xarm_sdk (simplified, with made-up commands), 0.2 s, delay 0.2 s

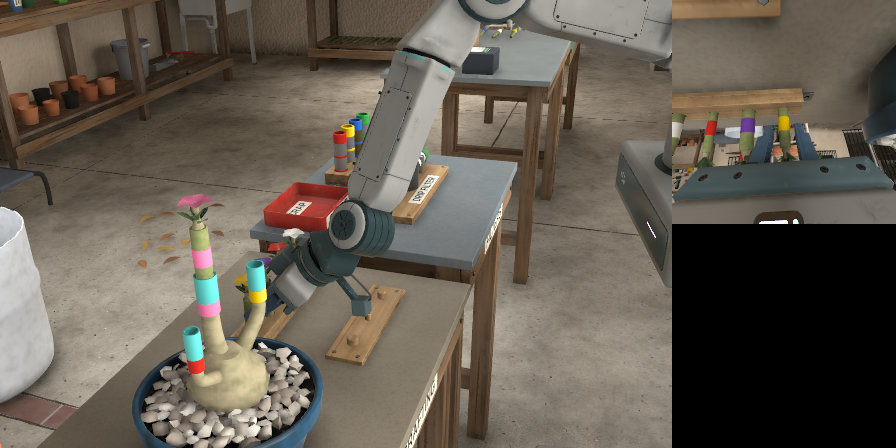R 723 196 68, 73 -11 -68, 14 99 -1, 30. Base. Camera 436 1054 620, 17 -89 -42, -98 -17 -4
arm.set_servo_cartesian([723.4, 195.9, 67.7, -179.5, 47.5, 172.2])
arm.set_gripper_position(228)
base.move(0.0, 0.0, 0.0)

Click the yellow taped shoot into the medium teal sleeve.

arm.set_servo_cartesian([740.0, 194.5, 51.3, -179.5, 47.6, 172.3])
base.move(0.1, 0.0, 0.0)
